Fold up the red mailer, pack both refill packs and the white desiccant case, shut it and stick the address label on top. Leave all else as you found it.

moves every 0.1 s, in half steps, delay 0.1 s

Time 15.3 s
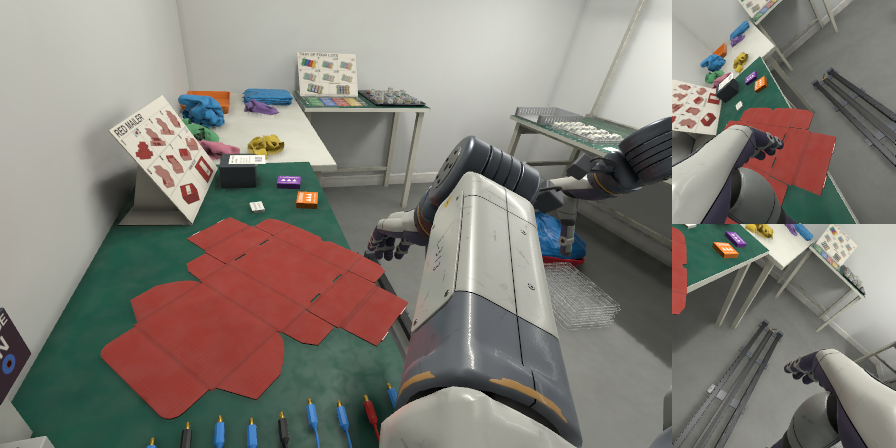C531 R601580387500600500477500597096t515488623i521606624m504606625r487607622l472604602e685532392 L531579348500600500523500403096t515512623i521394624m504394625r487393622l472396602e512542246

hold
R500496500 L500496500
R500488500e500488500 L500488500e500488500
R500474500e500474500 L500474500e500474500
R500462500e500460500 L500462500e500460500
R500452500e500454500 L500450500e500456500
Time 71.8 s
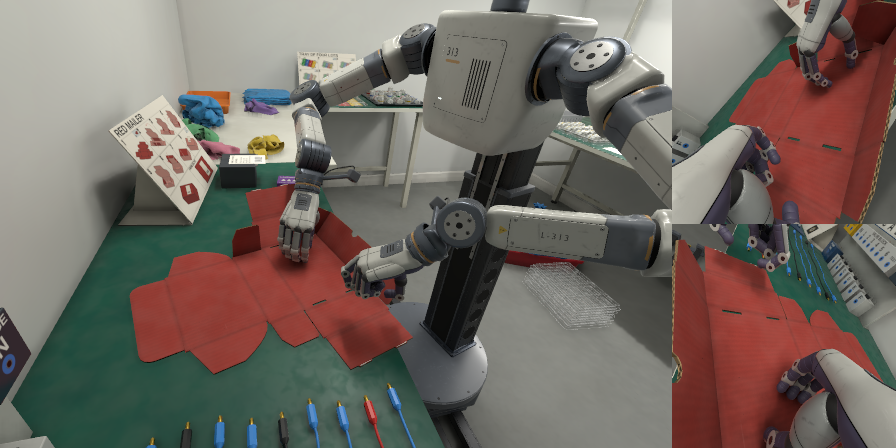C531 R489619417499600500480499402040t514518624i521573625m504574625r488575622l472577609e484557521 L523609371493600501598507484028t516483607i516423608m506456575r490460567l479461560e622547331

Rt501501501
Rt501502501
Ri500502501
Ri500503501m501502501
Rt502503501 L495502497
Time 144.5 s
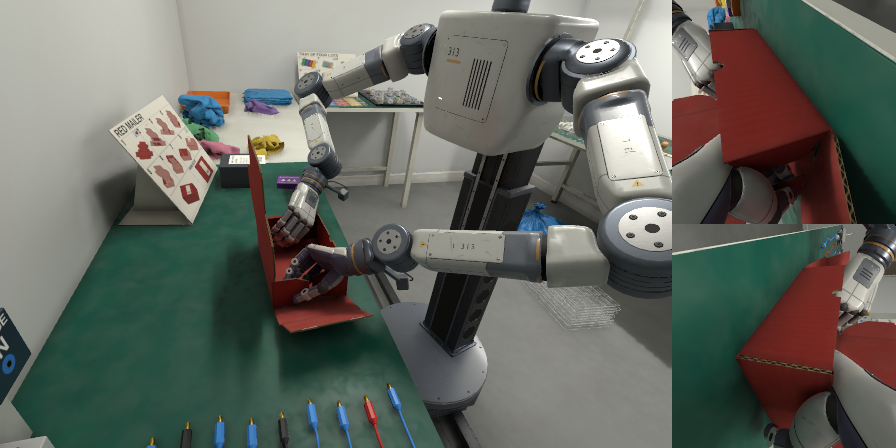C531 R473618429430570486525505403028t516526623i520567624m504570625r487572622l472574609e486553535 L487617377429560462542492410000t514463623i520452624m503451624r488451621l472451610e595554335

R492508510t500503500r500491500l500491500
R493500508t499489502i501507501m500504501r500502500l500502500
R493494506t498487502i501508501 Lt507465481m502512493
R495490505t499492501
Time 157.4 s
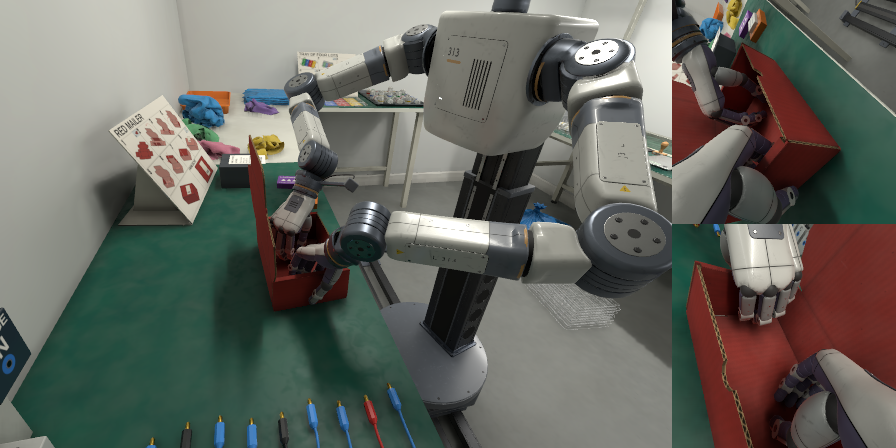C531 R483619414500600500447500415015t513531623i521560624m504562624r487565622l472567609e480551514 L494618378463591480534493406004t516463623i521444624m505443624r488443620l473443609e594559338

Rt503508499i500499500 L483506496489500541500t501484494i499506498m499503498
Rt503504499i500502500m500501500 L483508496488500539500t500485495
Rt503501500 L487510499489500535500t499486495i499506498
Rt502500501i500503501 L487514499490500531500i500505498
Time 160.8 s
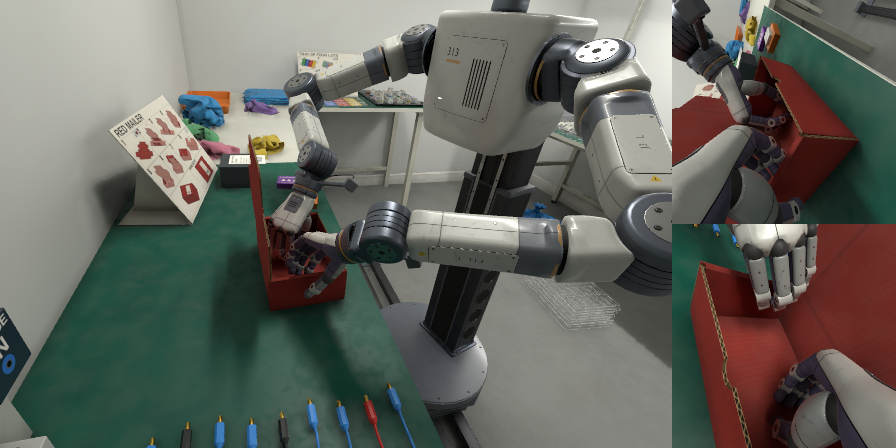C531 R483619414500600500447500415015t513532623i521560624m504562625r487565622l472567609e480550514 L493606376453588489528503404035t515479625i521429625m504428625r488428621l473426609e596551334

L510436469536466441500e473458489
Rt502500500 L508460461534448448500e489464488
Ri500503500 L507476456531438452500
Rt502499501 L506484454529434455500
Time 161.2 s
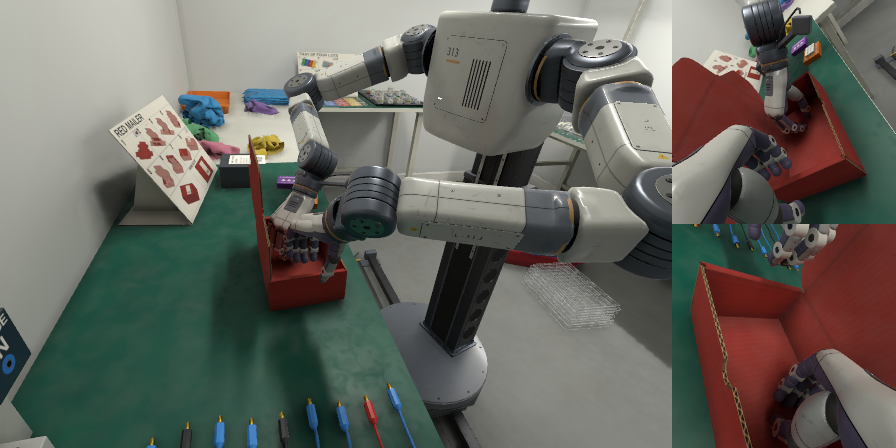C531 R483619414500600500447500415014t513532623i521560625m504562625r487565622l472567609e480551514 L497594372489599504553510415037t515479625i521428625m504428625r488427621l473425609e591543331

Ri500503501 L504486452529434455500
Rt503502500i500500501 L502486452527434457500
Rt503504500i500499500m500501500 L493490448528434461500
Rt503503500 L477496444530430469500e505486495
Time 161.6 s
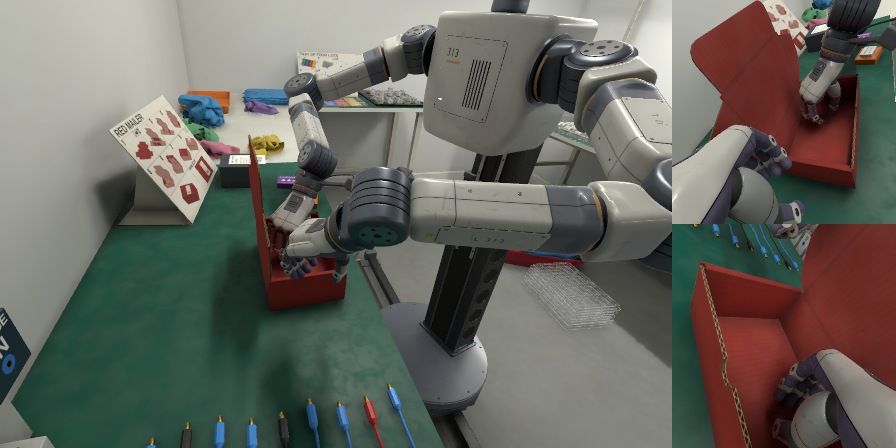C531 R483619414500600500447500415015t513531623i521561625m504562625r487565622l472567609e480551514 L499590363513596526588501453037t515479625i521428625m504428625r488427621l473425609e593539329

Rt503502500i500501500 L462498441532426477500
L454500438531424483500
L441504447528428488500
Rt503505500i500499500 L423506466523436493500
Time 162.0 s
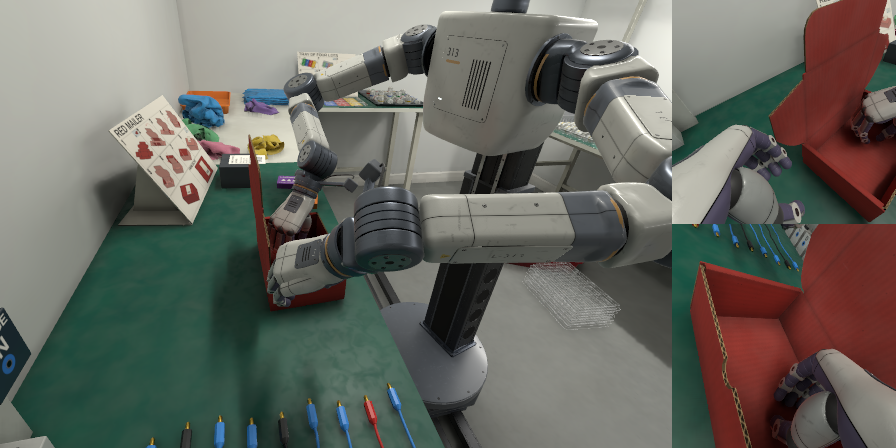C531 R483619414500600500447500415016t513532623i521561624m504563624r487565622l472567609e480551514 L491589353506586550600494500037t515479625i521428625m504428625r488427621l473425609e594538329

Rt503507499i500498500m500499500 L418506498516452497500
Rt503508499 L438510536508474498500
Rt503507499 L478512558502490500500e490496502
Rt503505499i500499500 L519510559e523490491
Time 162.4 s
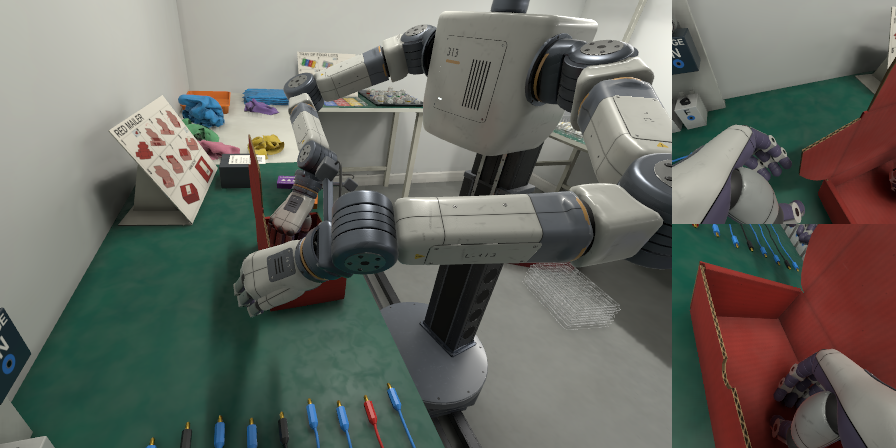C531 R483619414500600500447500415015t513532623i521561625m504562624r487565622l472567609e480551514 L480589358495582557597491521037t515479625i521428625m504428625r488427621l473425609e588539331

Rt502503500i499500500m500501500 L546506553e544486484
Rt502502500i500501500 L553506554e546490486
Rt502501501 L541504565e531492491
L516504574i500503500
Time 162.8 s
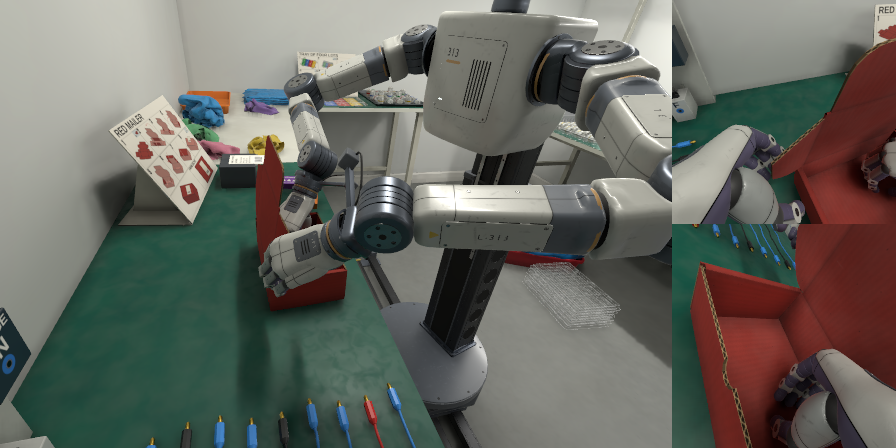C531 R483619414500600500447500415016t512532623i521561624m504563624r487565622l472567609e480551514 L489590367494583556597492522038t515479625i521424625m504427625r488427621l473425609e594537329

Rt503504500 L494504577i500505500
Ri499500500 L476504569
L476504542i501505500
Rt503503500 L495500503
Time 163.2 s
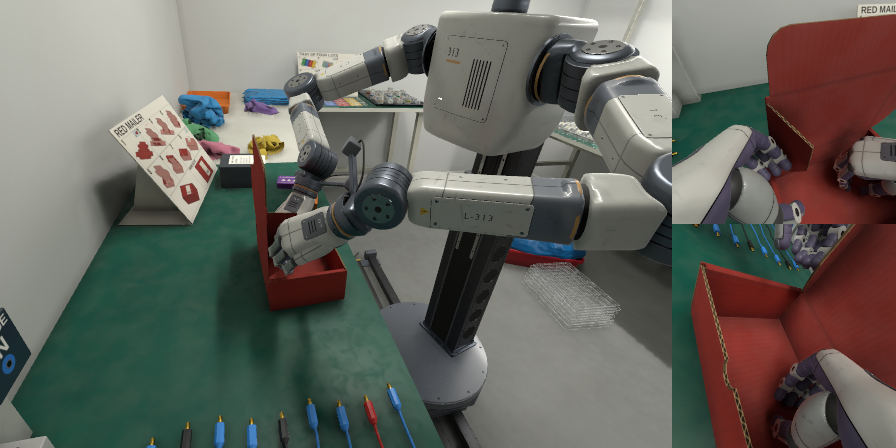C531 R483619414500600500447500415015t512532623i521562624m504563624r487565622l472567609e480551514 L488590381494582556597492522035t515479625i520430625m504427625r488427621l473425609e591537329

L518498469
L537494447i501498500
L541492444i501497500
L534494452
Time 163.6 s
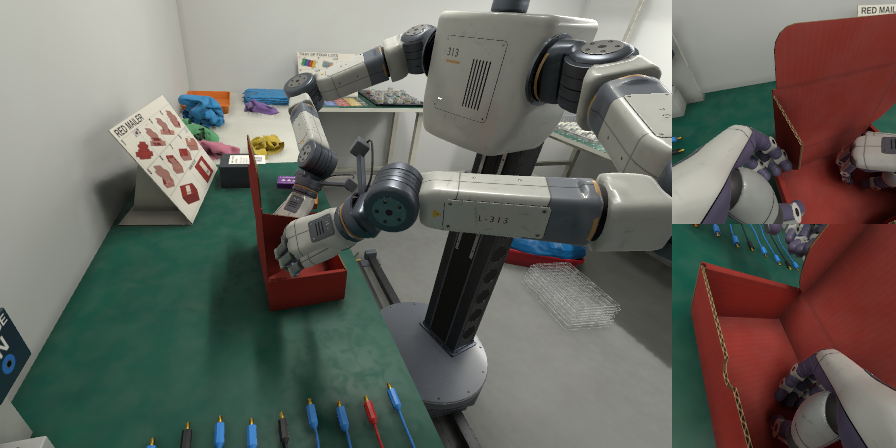C531 R483619414500600500447500415015t512532623i520561624m504563624r487565622l472567609e480551514 L495588373495582556597492521036t515479625i521429625m504427625r488427621l473425609e599536327

L519498467
L506502482i499499500
hold
hold
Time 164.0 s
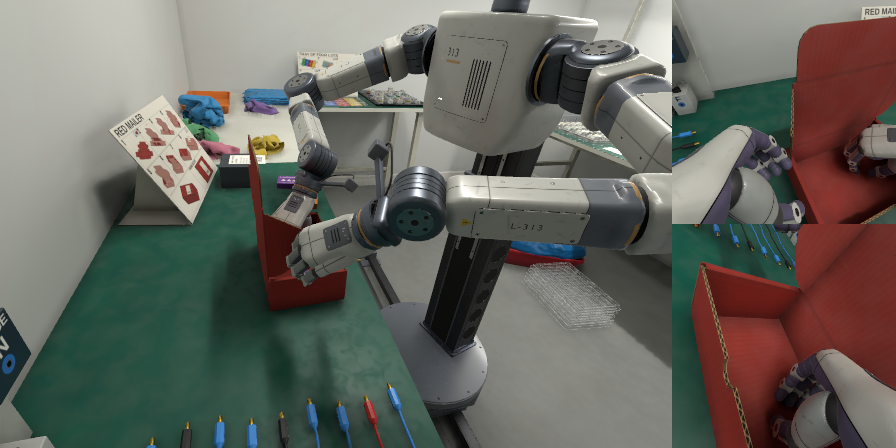C531 R483619414500600500447500415015t512532623i520562624m504563624r487565622l472567609e480551514 L498587369495582556597492521037t515479625i521428625m504427625r488427621l473425609e603535327

hold
R495506503i501500500 L504502471t500493499i500505500m500504500r500504500l500505500e514492497
R490478502t503496501i501507501m500506501r500506501l500505501 L513502446496504501500r500505500e523486495
R490436502t502480502i500520502m500519502r500517501l500517501e484458510 L525504435480518504500i500505500m500504501r500505500l500505500
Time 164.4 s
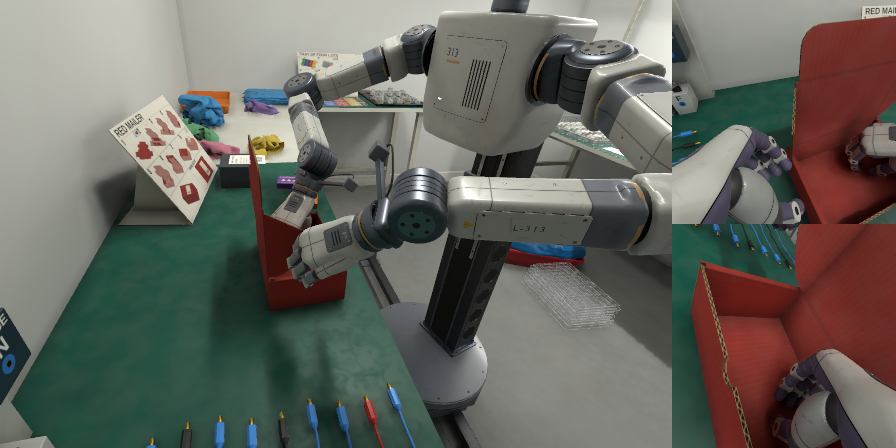C531 R482619414500600501447501415016t515533623i521563625m504564625r487566622l472569610e479550514 L499587365495583556597492521028t515474624i521431625m504431625r488430621l473429609e605534326

R497396507498496502500t500469501i500529501m500527501r500523500l500525498 L536508449465534508500t500496500i500504500m500504500r500505500l500504500
R512386536500488502500t500473500i500523500m500519500r501517500l500517497 L545512462451544509500t500501500i500501500m501500500
R522402571500482500500t500485499i500512499m500513499r500514499l501510497 L544516468447546510500t501490498i500506499m500503499
R513438608500478500500 L541518471447548510500t500499500i500501500m500502500
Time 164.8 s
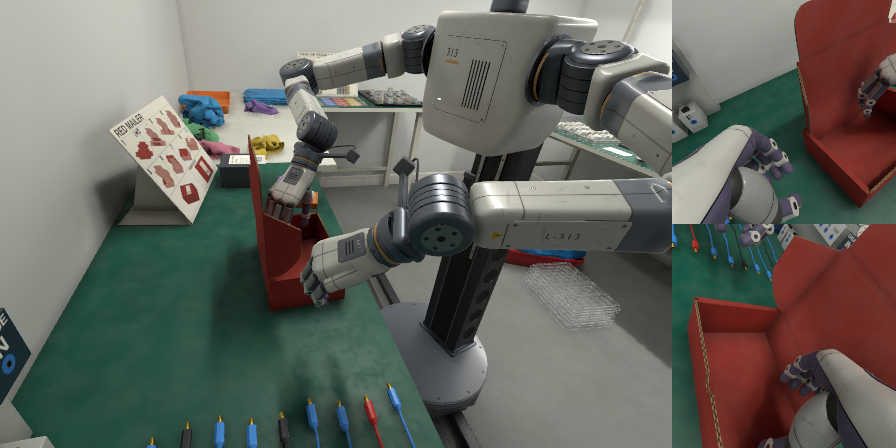C531 R483601418499600501451500413073t515503625i521592626m504589626r488588623l472591609e477541518 L506589356501594535600499500023t515472624i521435625m504433625r488435621l472433609e609532326

R502474629500478498500 L538520475451546509500t500491498i500505499m500503499
R494496641502478498500r500501499e545452648 L533518481459538507500t499504501i500499500m500499500
R492502641502478498500e558450645 L526512486468528505500t499503501m500500501
R487508636500478500500e569454630 L514506491i500497501
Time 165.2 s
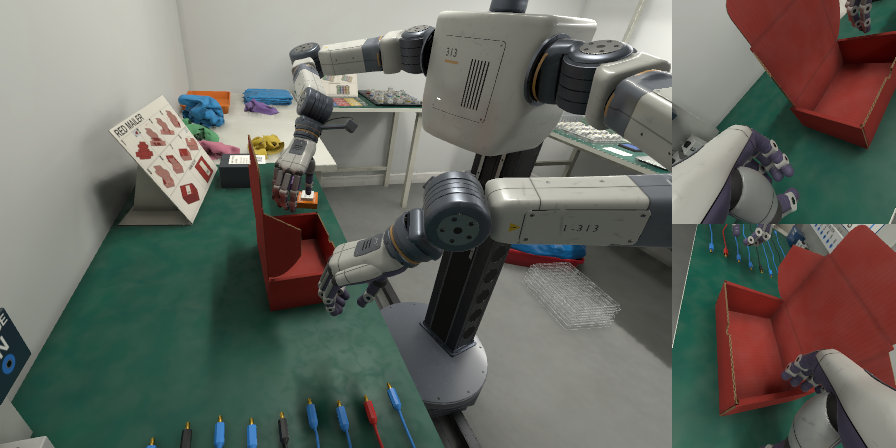C531 R484595442500600500464500407079t515500624i521594626m504594625r487594622l473594607e481532542 L512593350501600505596501472016t515468623i521438625m504435625r488435621l472433609e614530325

R481516627500480500500e574462613 L505502495494506501500m500501500
R474522622500480500500e574464596 L500502498
R471524621502480500500
R471524621502480500500
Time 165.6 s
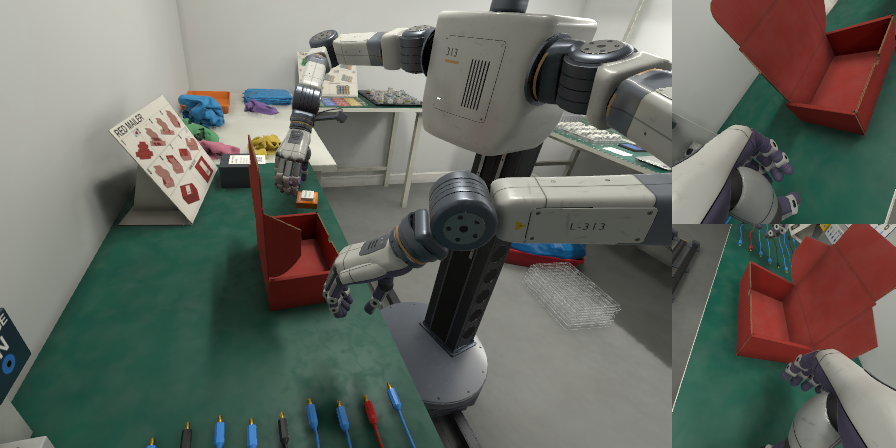C531 R479599470499600500479500402079t515500624i521594626m504594625r487594621l473594607e499522569 L513593349500600500595500468020t515470624i521435626m504436625r488435621l472433609e615529325

R473524621502480500500
R475524620500480500500
R475524618500480500500
R473524619500480500500
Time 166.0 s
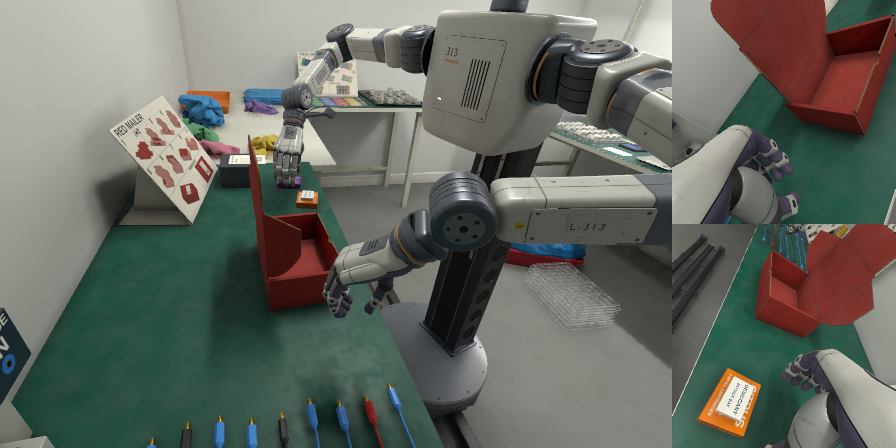C531 R474603493499600500491500400079t515500624i521594626m504594625r487594621l473594607e512518579 L513593349500600500595500468020t515470624i521435626m504436625r488435621l472433609e615529325

R474524614502482500500
R476520597500484500500
R484516575500486500500
R491510543
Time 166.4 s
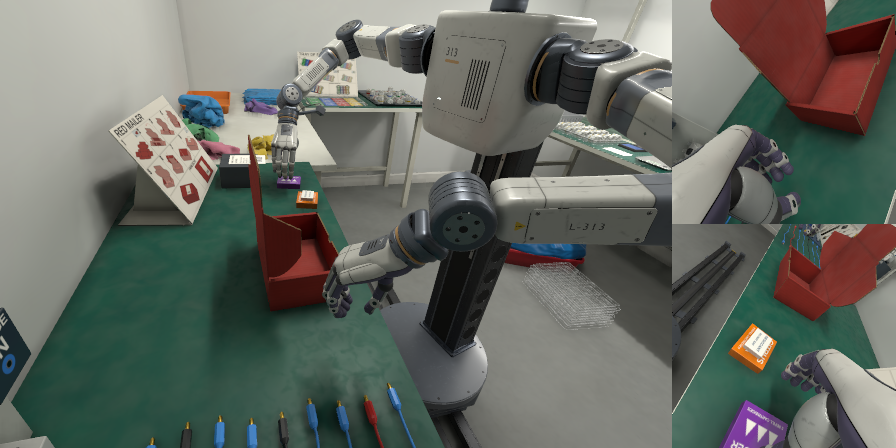C531 R470607512499600500502500400079t515500624i521594626m504594625r487594621l473594607e517516583 L513593349500600500595500468020t515470624i521435626m504436625r488435621l472433609e615529325

hold
hold
hold
hold
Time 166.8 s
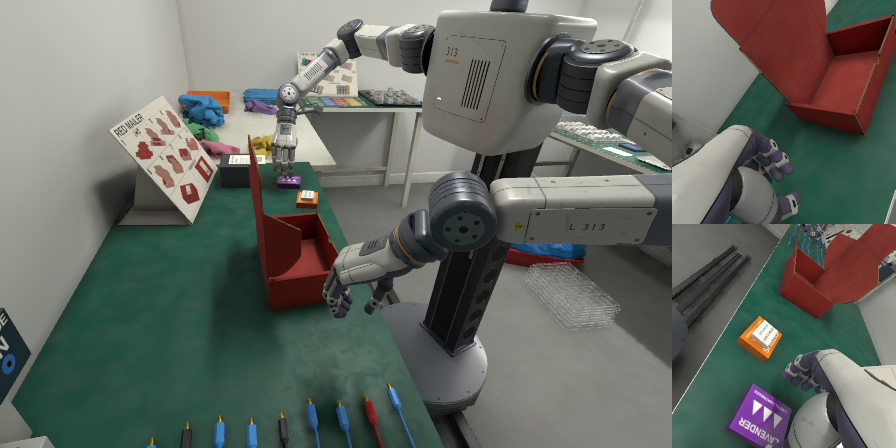C531 R470607514499600500503500400079t515500624i521594626m504594625r487594621l473594607e518516583 L513593349500600500595500468020t515470624i521435626m504436625r488435621l472433609e615529325

hold
R500498500 L502500502
R500498502 L505498503
hold
L502498502
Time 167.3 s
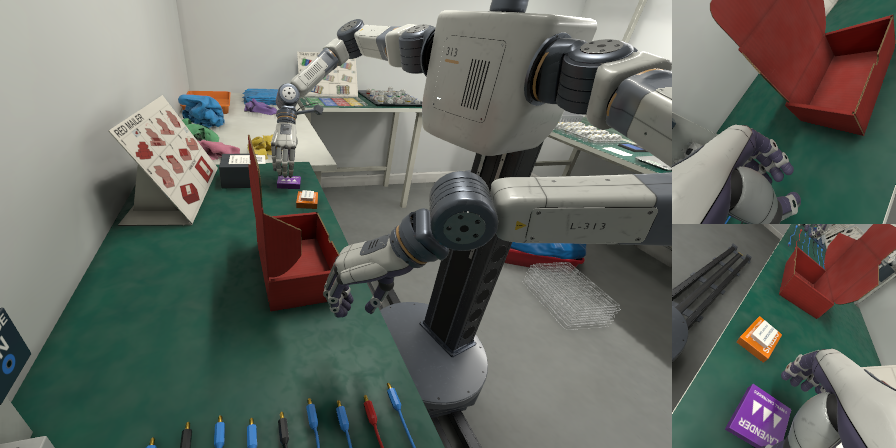C531 R470607514499600500503500400079t515500624i521594626m504594625r487594621l473594607e518516583 L514593349500600500595500468020t515470624i521435626m504436625r488435621l472433609e615529325

hold
R500500500
hold
R500504500
R500520502
R500538502
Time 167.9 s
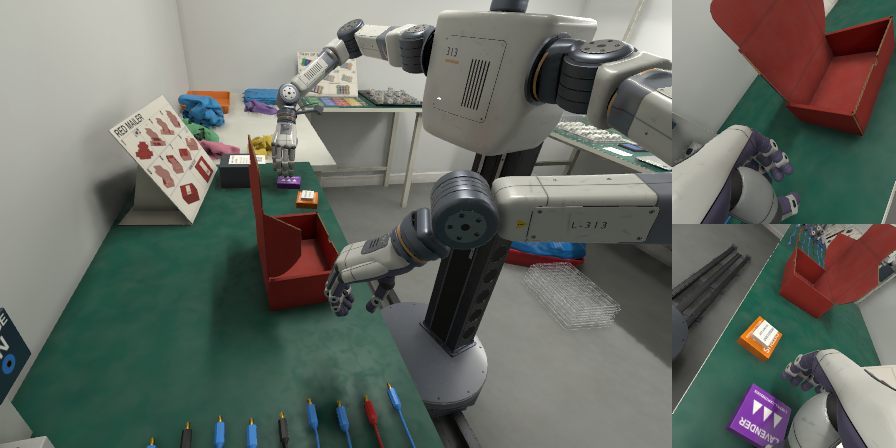C531 R470608515499600500503500400079t515500624i521594626m504594625r487594621l473594607e517516583 L514593349500600500595500468020t515470624i521435626m504436625r488435621l472433609e615529325

R500548502
R500548500
R500542500
R500534500
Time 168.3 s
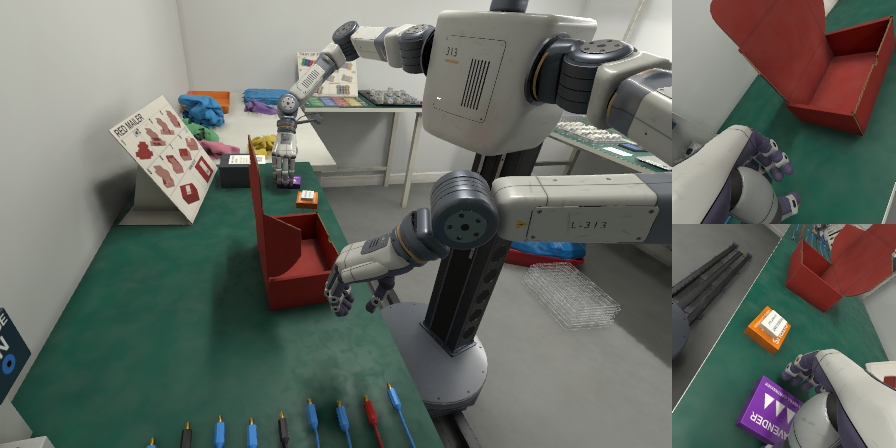C531 R470617515499600500503500400079t515500624i521594626m504594625r487594621l473594607e513518581 L514593349500600500595500468020t515470624i521435626m504436625r488435621l472433609e615529325

R500518500
hold
hold
Rt500509500i500492500m500492500r500491500l500492502
Rt500513500i500489500m500488500r500487500l500488502
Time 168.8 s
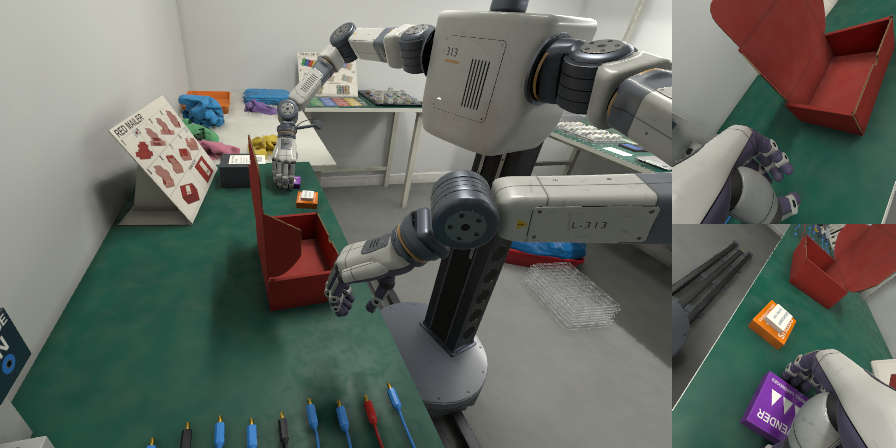C531 R470619515499600500503500400079t515500624i521594626m504594625r487594621l473594607e512519580 L514593349500600500595500468020t515470624i521435626m504436625r488435621l472433609e615529325

Rt500512500i500489500m500488500r500487500l500489501
Rt500501500i500500499m500499500r500496500l499499499
Rt500508500i500498500m500500499l499501499
Rt501517499i500494500m500498500r500499500
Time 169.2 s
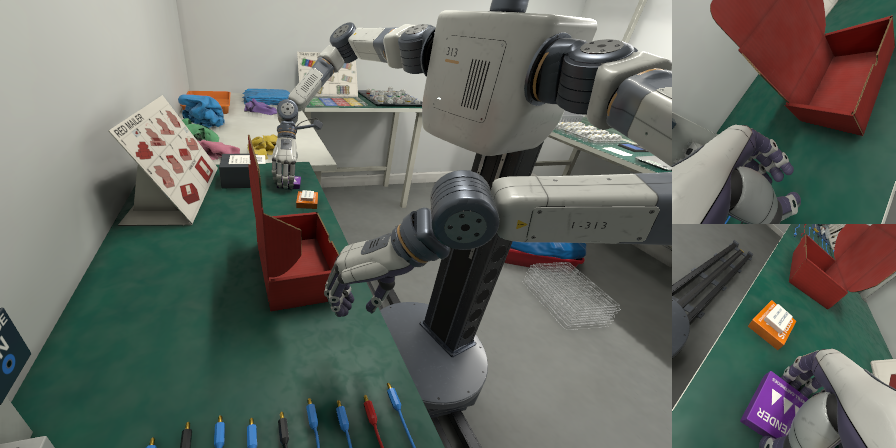C531 R470619515499600500503500400060t515509624i521584625m504585625r487583621l472583609e512519580 L514593349500600500595500468020t515470624i521435626m504436625r488435621l472433609e615529325

Rt501522497i500489499m500495499r500497500
Ri500489499
Rt500522497i500486499m500492499r501496500l500497500
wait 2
R500476498r500496500
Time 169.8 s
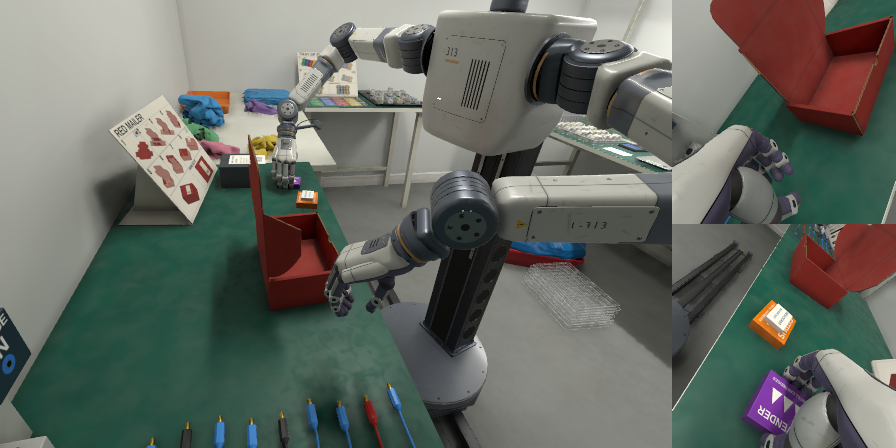C531 R470619515499600500503500400056t516512625i521583625m504583625r488583622l472580609e512519580 L514593349500600500595500468020t515470624i521435626m504436625r488435621l472433609e615529325

R502450491500502500500
R509438455500512500500
R520444416500524500500
R525456390500530500500
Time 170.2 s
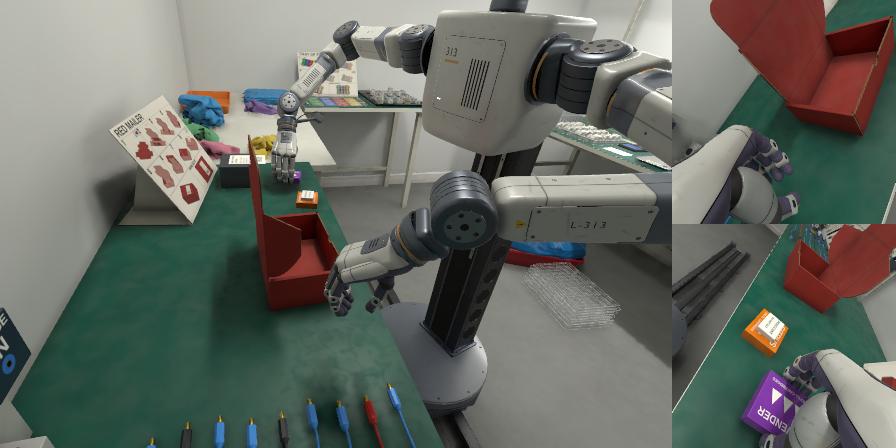C531 R470612512499600500501500400056t516512625i521583625m504583625r487582622l472579609e515517582 L514593349500600500595500468020t515470624i521435626m504436625r488435621l472433609e615529325

R523466391500532500500
R524472392500532498500
R524474396500530498500
R524472394498530500500e446520461
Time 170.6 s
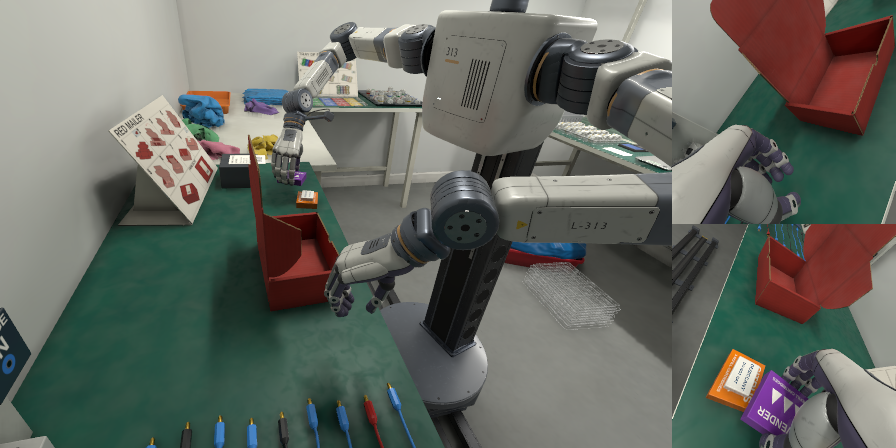C531 R475605492500600501481501402056t516512625i521583625m504583625r487582622l472579609e511519579 L514593349500600500595500468020t515470624i521435626m504436625r488435621l472433609e615529325

R526470386498534500500e435524445
R526466374498538500500e422536425
R528468365500540500500e413552402
R527470361500540500500e410560380
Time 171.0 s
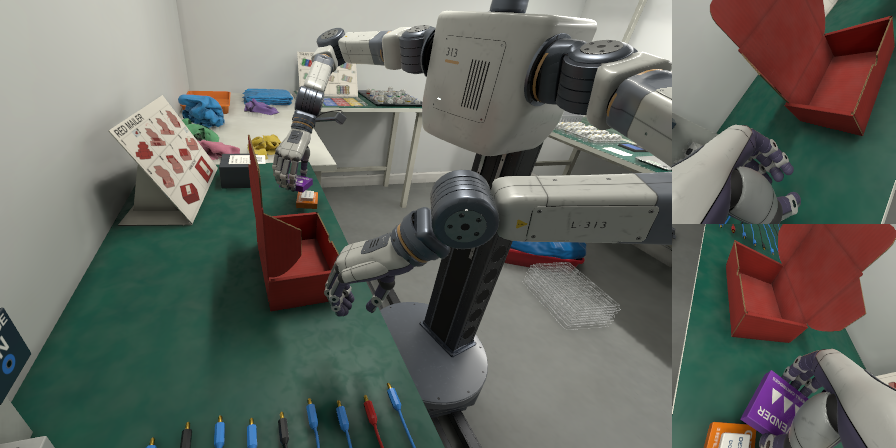C531 R480599466500600501457501410056t516512625i521583625m504583625r487582622l472579609e495526564 L514593349500600500595500468020t515470624i521435626m504436625r488435621l472433609e615529325

R527478361498540500500e415562357
R525486360498540500500e425562336
R522496358500540500500e441560323
R522500358500540500500e459552314
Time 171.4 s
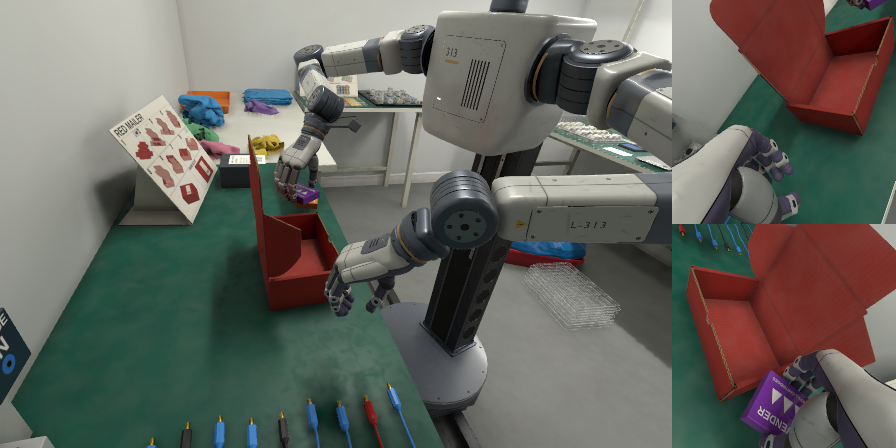C531 R485595440500600500435500424056t516512625i521583625m504583625r487582622l472579609e480538535 L514593349500600500595500468020t515470624i521435626m504436625r488435621l472433609e615529325

R522504358500540502500e479546312
R521504360500538502500e499538318
R519510363500538502500e517534324
R516522368498540500500e534534339
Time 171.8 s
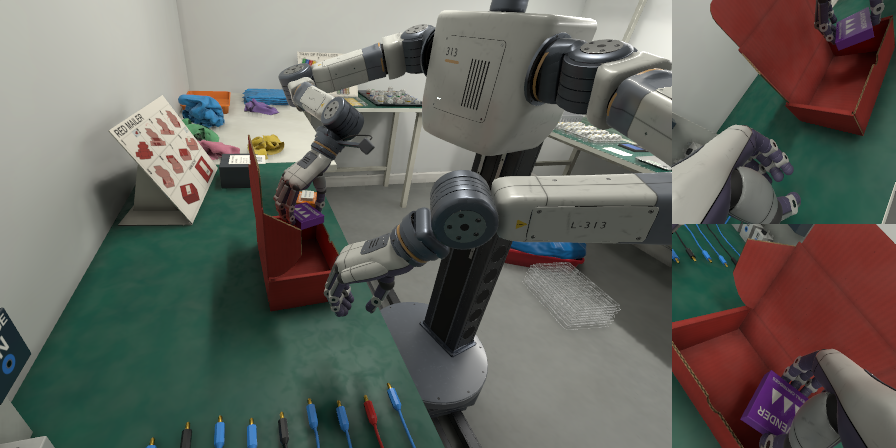C531 R489596412500600501418501443056t516512625i521583625m504583625r487582622l472579609e478546500 L514593349500600500595500468020t515470624i521435626m504436625r488435621l472433609e615529325

R504552395498540500500e544540374
R492580426500536500500e546544412
R483592459500528502500e540544448
R485582479500516502500e531536473
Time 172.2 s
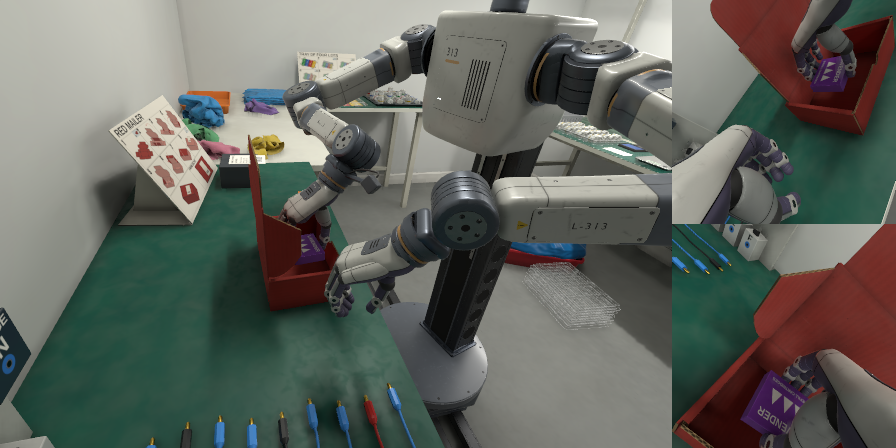C531 R489606393500600501406501466056t516512625i521583625m504583625r487582622l472579609e486554480 L514593349500600500595500468020t515470624i521435626m504436625r488435621l472433609e615529325

R492566493498508500500e519528492
R498552498
R500534502
hold
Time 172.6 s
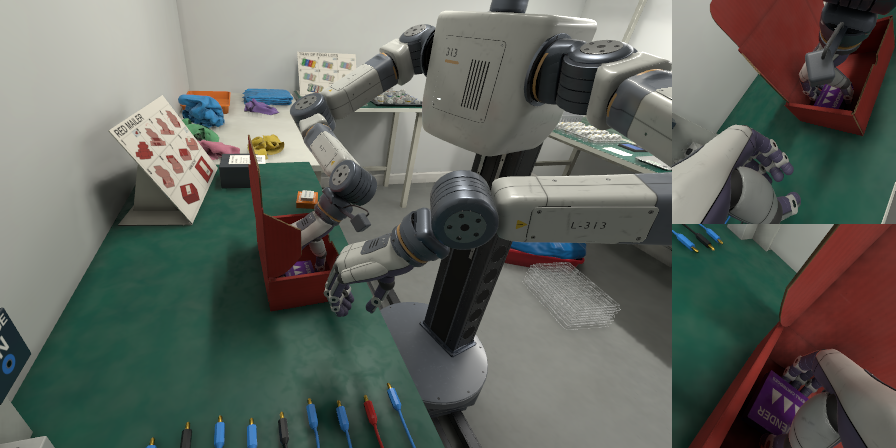C531 R488618391500600500404500472056t516512625i521583625m504583625r487582622l472579609e490558478 L514593349500600500595500468020t515470624i521435626m504436625r488435621l472433609e615529325

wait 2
Rt499514499i499493500m500496500r500498500
Rt500502500i500499500m500499500r500499500
Rt500498500i500502500m500502500r500502500l500502500
Rt500497500i500504500m500504500r500504500l500504500
Rt500492500i500507500m500508500r500508500l500509500
Rt500492500i500506500m500508500l501509500
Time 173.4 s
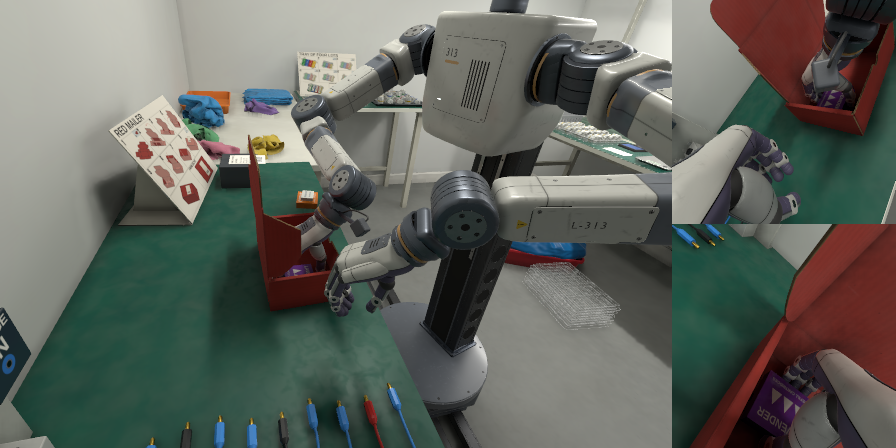C531 R488619391500600500404500471061t516509625i521586625m504585625r487584622l472581609e490558478 L514593349500600500595500468020t515470624i521435626m504436625r488435621l472433609e615529325

Rt499492499i500502500m500508500
Rt499498500l500503499
Rt500501500
Rt500502500m500503500
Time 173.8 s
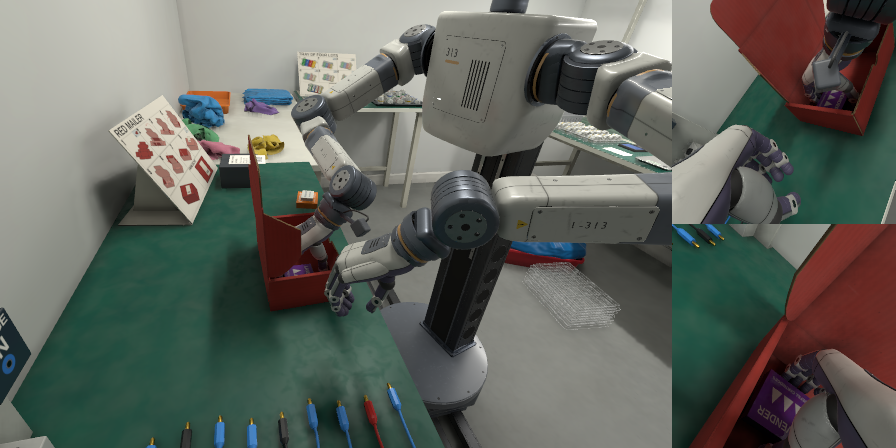C531 R488619392500600500404500471074t515503624i521590626m504593625r487591622l473590609e490558479 L514593349500600500595500468020t515470624i521435626m504436625r488435621l472433609e615529325

hold
Rm500500501
Rt500505500i500498500m500498500
Rt500509500i500496500m500497500
R500480500t500506500i500497500l500503499
R500450500t500499500i500502500m500500501r500502500l500504499
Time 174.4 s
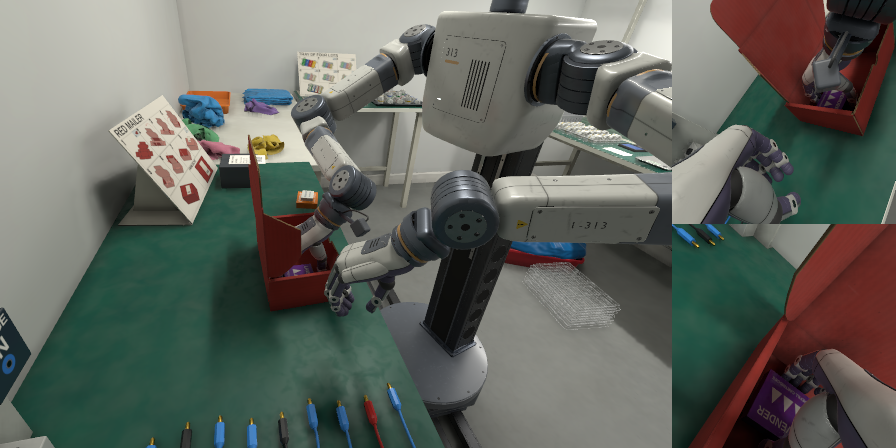C531 R488618392500600500404500471065t515509624i521587626m504591625r487591622l472591609e489558479 L514593349500600500595500468020t515470624i521435626m504436625r488435621l472433609e615529325

R508410508500502500500t500492500i500506500m500502500r500503500l500504498e478464503
R517386523500504500500t500491500i500506500m500503500l500503499e473456508
R516398562500508500500e467464538
R505432605502512500500m500501500e465480575
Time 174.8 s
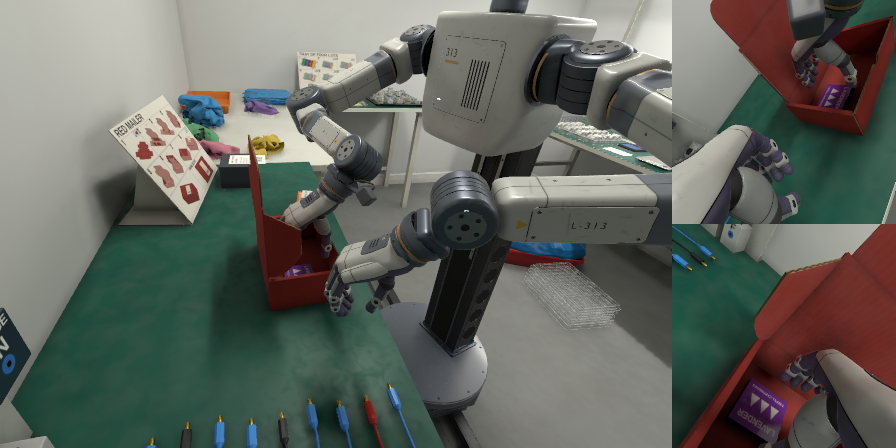C531 R490600396500600499403500474078t515501624i521593626m504594625r487594622l473594607e485551481 L514593349500600500595500468020t515470624i521435626m504436625r488435621l472433609e615529325

R490468639502514500500e467492612
R480486654502514500500e474496633
R477496657502512500500e484494643
R477498657502512500500e494488649
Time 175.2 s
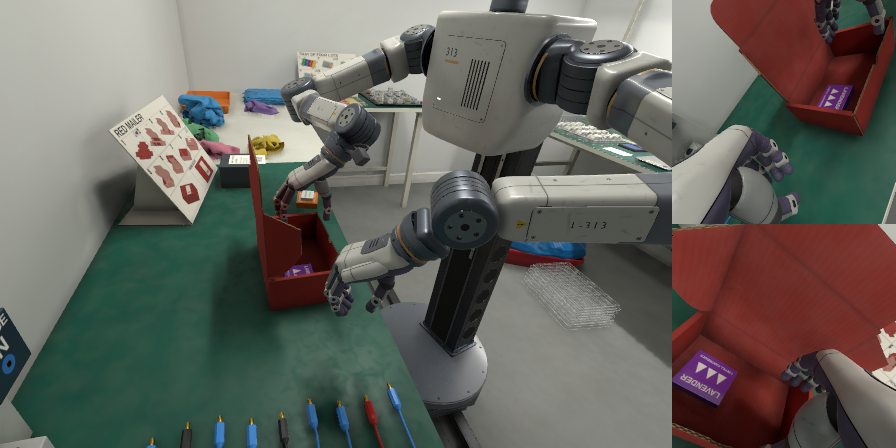C531 R487595424499600500402499482079t515500624i521593626m504594625r487594622l472595607e479550505 L514593349500600500595500468020t515470624i521435626m504436625r488435621l472433609e615529325

R480502654502512500500e504482651
R484508651502514500500e517480652
R490520643502512500500e530478645
R497534636500512500500e542476634
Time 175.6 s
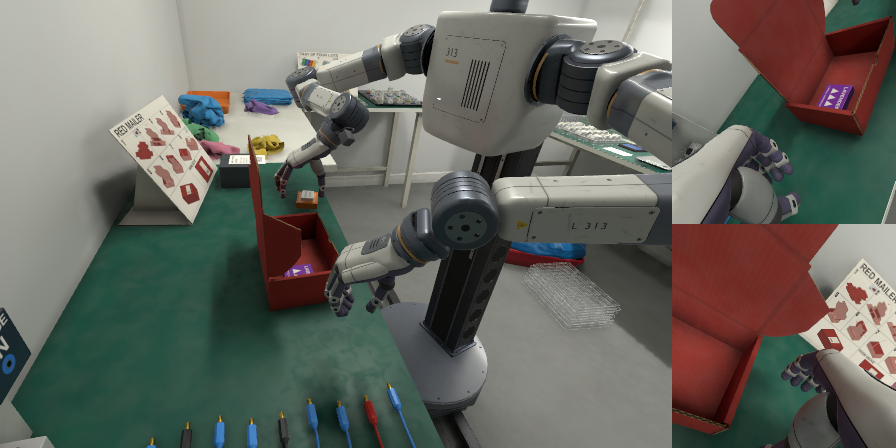C531 R484596453499600500400499491079t515500624i521593626m504594625r487594622l472595607e482546534 L514593349500600500595500468020t515470624i521435626m504436625r488435621l472433609e616529325

R503544628500512500500e549474629
R507546623500512500500e555468619
R505540609502510498500
R505534589502508500500
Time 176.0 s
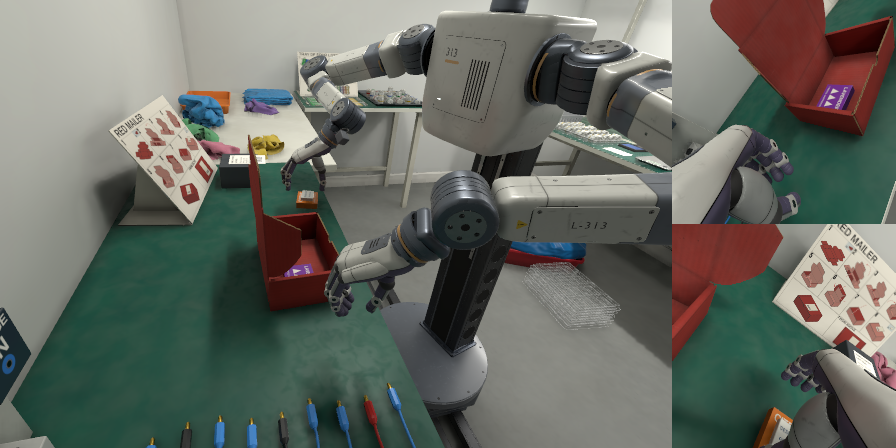C531 R485605476499600500400499498079t515500624i521593626m504594625r487594622l472595607e492540557 L514593349500600500595500468020t515470624i521435626m504436625r488435621l472433609e615529325

R504520554
R501510524500502500500
hold
hold
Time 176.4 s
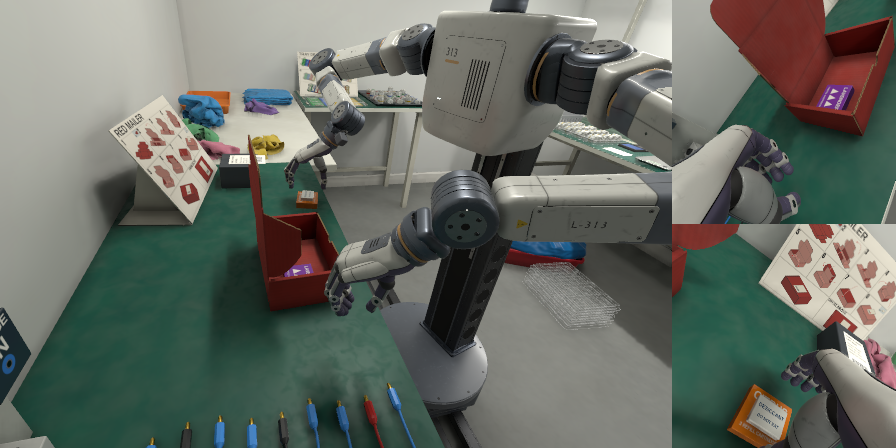C531 R486607484500600500400500500079t515500624i521593626m504594625r487594622l472595607e496538563 L514593349500600500595500468020t515470624i521435626m504436625r488435621l472433609e615529325

hold
R498516500
R496534501
R498548500
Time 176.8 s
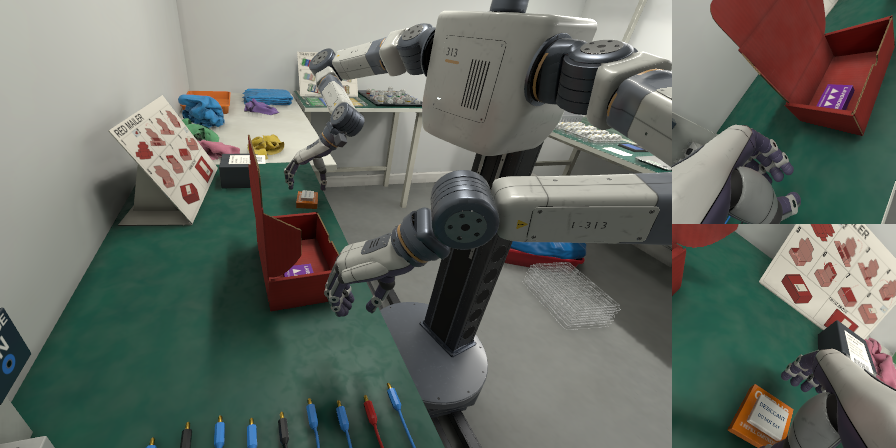C531 R485609484500600500400500500079t515500624i521593626m504594625r487594622l472595607e496538563 L514593349500600500595500468020t515470624i521435626m504436625r488435621l472433609e615529325

R498548500
R500544500
R498536500
R500522500
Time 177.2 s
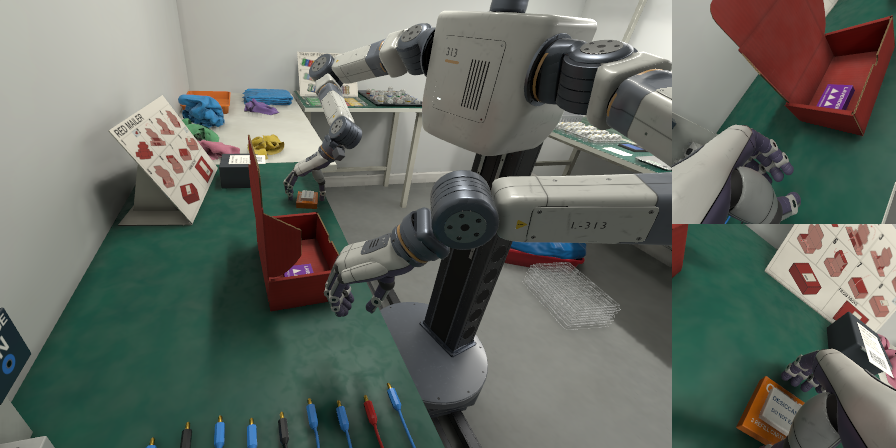C531 R485619484500600500400500500079t515500624i521593626m504594625r487594622l472595607e497542561 L514593349500600500595500468020t515470624i521435626m504436625r488435621l472433609e615529325

hold
hold
Rt500506500i500495500m500494500r500495500l500495502
Rt500512500i500489500m500488500r500489500l500489502
Rt500512500i500489500m500488500r500489500l500489502
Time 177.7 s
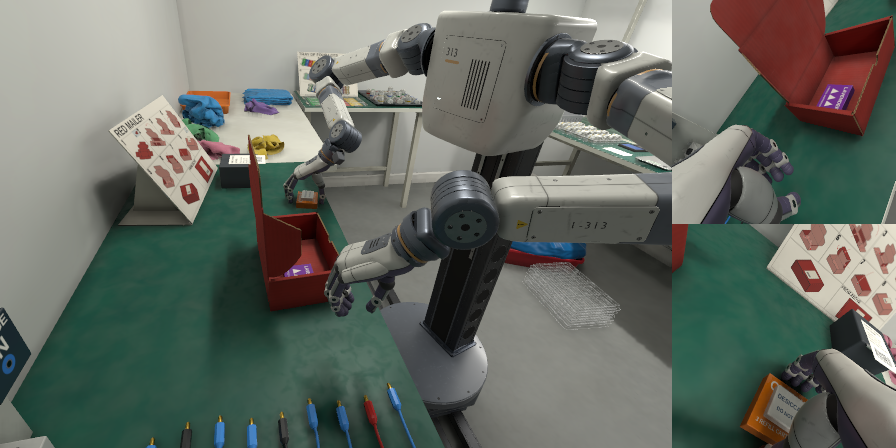C531 R485620484500600500400500500073t515503624i521590626m504591625r487591622l472592608e497543561 L514593349500600500595500468020t515470624i521435626m504436625r488435621l472433609e615529325

Rt500511500i500490500m500488500r500490500l500495500
Rt500506500i500498500m500499500r500497500l500499500
Rt500515499i500495500m500499500
Rt501523497i500492499m500498499r501498499
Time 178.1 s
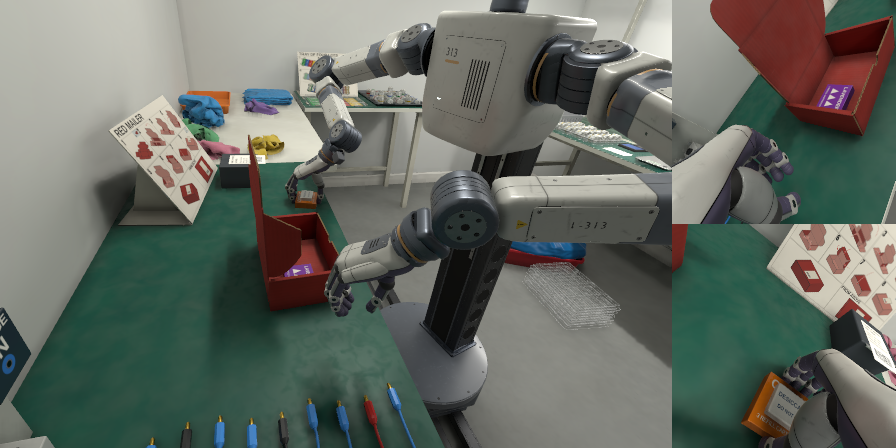C531 R485620484500600500400500500058t515511625i521583626m504583625r487583622l473583609e497543561 L514593349500600500595500468020t515470624i521435626m504436625r488435621l472433609e615529325

hold
Rt501523496i500487498m500493499l500496500
Rt500522497
hold
Rl500501500
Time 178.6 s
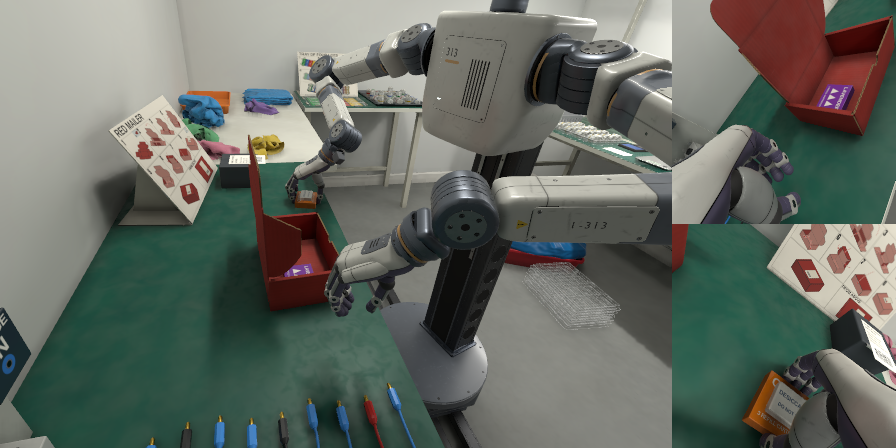C531 R485620484500600500400500500056t516512624i521583625m504583625r488583621l473580609e497543561 L514593349500600500595500468020t515470624i521435626m504436625r488435621l472433609e615529325

R500486498
R499460496
R498436474500496500500
R498426433500492500500e463500455
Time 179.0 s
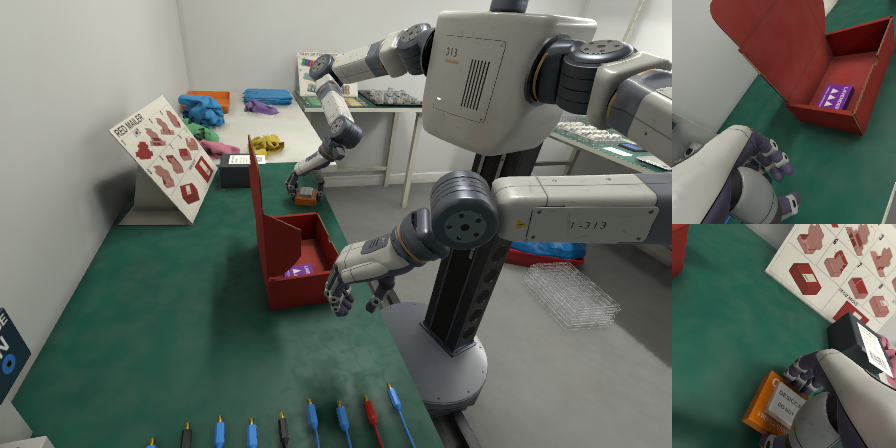C531 R485615483500600500400500500056t516512624i521583625m504583625r488583621l473581609e497542561 L514593349500600500595500468020t515470624i521435626m504436625r488435621l472433609e615529325

R498426396500488500500e444516414
R497430372500488500500e436526387
R495438366500486500500e444526373
R498446361500486500500e450520364
